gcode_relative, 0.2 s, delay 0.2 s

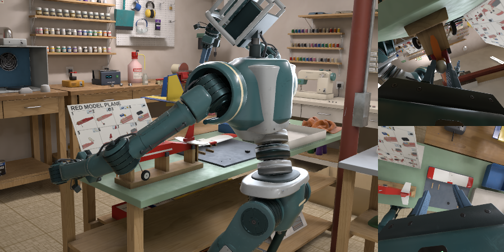R 484 -413 460, 34 -8 -94, 25 -95 17, 56. L 473 208 106, -16 -99 0, 82 -13 55, 25. Base. Camera -538 1203 517, 55 -81 -19, -82 -57 2

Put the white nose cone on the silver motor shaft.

T2 G91 G1 X0.2 Y0.6 Z0.1 A1.2 B6.1 C0.1 S21.8
